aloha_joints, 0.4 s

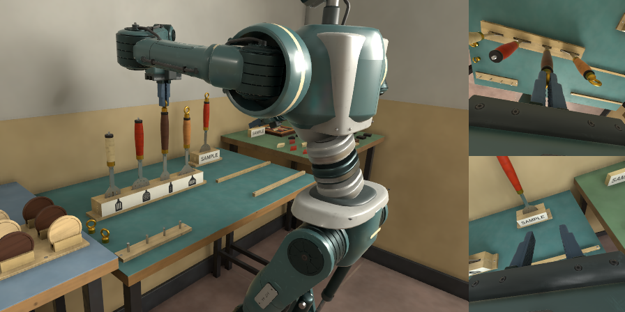R joints 32 78 -61 129 0 -54 87, 474 -331 207, 87 -7 -50, -9 -100 0, 42. L joints 96 17 -86 70 93 -98 -126, 545 76 321, 0 0 -100, 2 -100 0, 6. Torso joints 423. Base. Camera -373 782 502, 62 -72 -30, -75 -66 4
[1.668, 0.301, -1.493, 1.222, 1.619, -1.702, -2.194, 0.05, 0.560, 1.369, -1.066, 2.255, -0.003, -0.936, 1.522, 0.39, 0.423, 0.000, 0.000, 0.000]

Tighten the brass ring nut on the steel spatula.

[1.668, 0.302, -1.494, 1.223, 1.619, -1.700, -2.655, 0.00, 0.559, 1.368, -1.067, 2.254, -0.004, -0.936, 1.522, 0.39, 0.424, 0.000, 0.000, 0.000]
